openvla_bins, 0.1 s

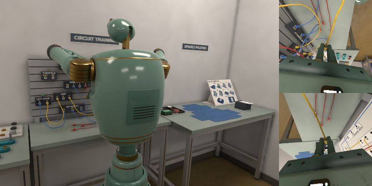R -54 14 1474, 17 79 59, -78 -26 57, 12. L -336 18 1262, -49 84 22, 9 30 -95, 12. Base. Camera 523, 5 -98 -20

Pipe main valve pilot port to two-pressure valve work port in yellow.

115 118 118 129 115 129 0 116 118 128 131 140 130 0 128 128 128
